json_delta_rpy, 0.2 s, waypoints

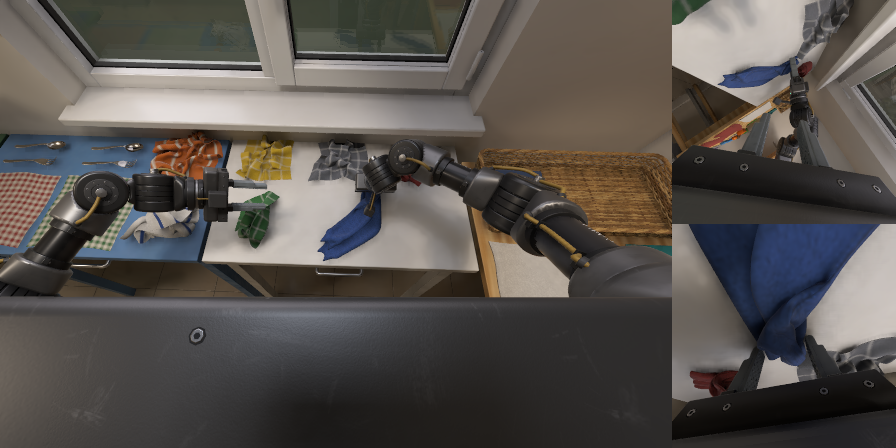R 584 -110 816, 41 -1 -91, 3 100 0, 58. L 449 178 990, 21 -89 -41, 69 -16 70, 38. Base. Head 0 64. Camera 112 0 1538, 43 0 -90, 0 -100 0

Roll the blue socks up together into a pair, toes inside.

{"right": {"position": {"x": 1.2, "y": 0.0, "z": -1.8}, "rotation": {"roll": 0.1, "pitch": -0.1, "yaw": -0.5}, "grip": 0.43}, "left": {"position": {"x": 0.0, "y": -0.2, "z": 0.3}, "rotation": {"roll": 0.0, "pitch": 0.2, "yaw": 0.4}}, "base": {"forward": 0.0, "left": 0.0, "turn_left": 0.1}}
